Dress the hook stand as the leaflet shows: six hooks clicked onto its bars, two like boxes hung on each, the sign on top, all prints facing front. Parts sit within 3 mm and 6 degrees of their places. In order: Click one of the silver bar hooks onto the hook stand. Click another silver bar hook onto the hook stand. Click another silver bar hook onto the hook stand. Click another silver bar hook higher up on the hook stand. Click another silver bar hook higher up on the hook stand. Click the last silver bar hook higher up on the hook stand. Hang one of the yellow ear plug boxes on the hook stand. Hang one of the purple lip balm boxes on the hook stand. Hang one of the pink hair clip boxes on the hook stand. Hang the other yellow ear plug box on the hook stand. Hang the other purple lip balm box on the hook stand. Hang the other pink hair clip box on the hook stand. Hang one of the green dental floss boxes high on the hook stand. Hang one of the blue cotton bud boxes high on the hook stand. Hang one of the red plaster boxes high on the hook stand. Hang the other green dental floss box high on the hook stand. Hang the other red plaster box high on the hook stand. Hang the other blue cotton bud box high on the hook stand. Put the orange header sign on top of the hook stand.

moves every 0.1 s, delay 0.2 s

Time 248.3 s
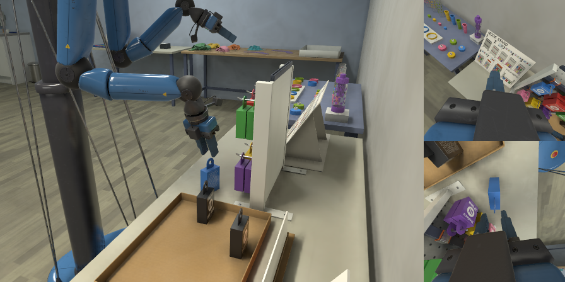C522 R497601479525595518416512553041e403535471 L523524585584554505511492401000e409538578

R499499499484477497500
R500498499484477497500
R500499500484477498500
R500500500483477499500
R500500500483477500500
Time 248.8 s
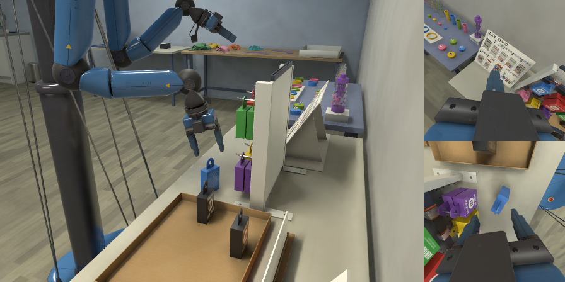C522 R497601479526597501404526510072e403535468 L523524585584554505511492401000e409538578

R501499500483478500500
R501499500483478500500
R501500499483478501500
R501501499483479501500
R501501500483480502500
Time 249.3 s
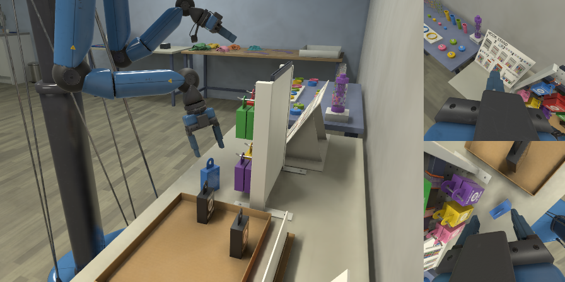C522 R497601479530593479412519456072e405535463 L523524585584554505511492401000e409538578

R501501501485482502500
R501502501488486501500
R501502500492491501500
R500502500495494501500
hold
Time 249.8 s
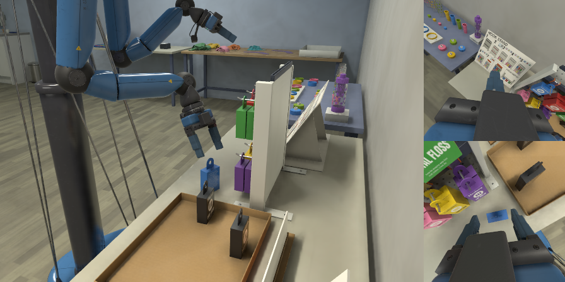C522 R497602479536587467428503430072e407536461 L523524585584554505511492401000e409538578

hold
hold
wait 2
R500512499500501500500
R500525499500502500500
R499530499
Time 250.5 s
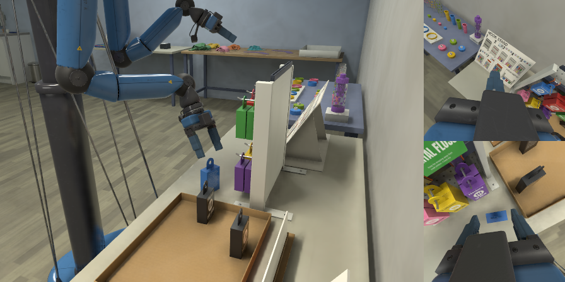C522 R497603479536587465431500428072e408536461 L523524585584554505511492401000e409538578

R499530500500501500500
R500525500
R500517500
R500508500
hold
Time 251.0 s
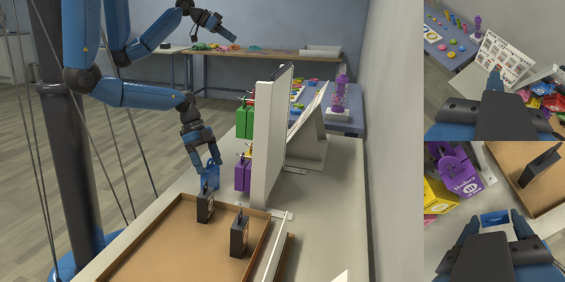C522 R497618479535586464429500430072e412537464 L523524585584554505511492401000e409538578

hold
R499499500500500500482
hold
R500500500
hold
hold
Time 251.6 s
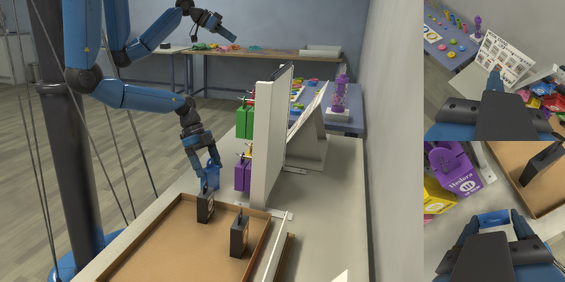C522 R497619479535586464429500430072e412537464 L523524585584554505511492401000e409538578

hold
hold
hold
R500491500
R500481500
R502472504500499500500
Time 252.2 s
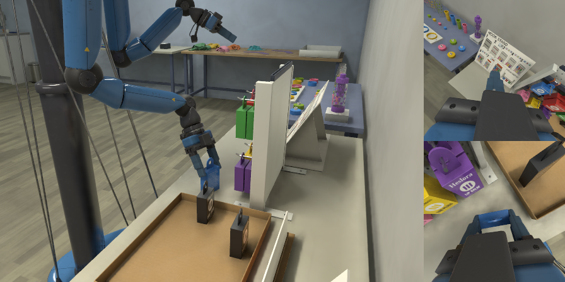C522 R497619479535586464429500430061e412537464 L523524585584554505511492401000e409538578

R506466508500497500500
R511463517500495500500
R515462524500494500500
R518462528500493501500
R519463530500492501500
